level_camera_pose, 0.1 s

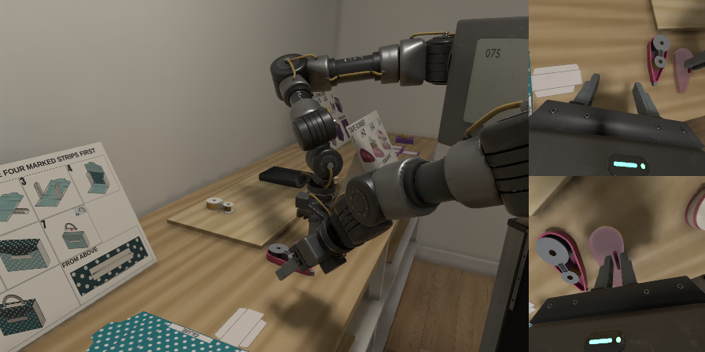R 146 462 934, -1 100 -1, 74 1 67, 14. L 76 414 723, -45 75 49, 73 0 68, 60. Base. Camera 491, 1 30 95, 100 -4 0
R537616484499600499574501567014 L519604431455575549573500568060 B500500500

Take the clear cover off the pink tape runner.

R537616484499600499574501568022
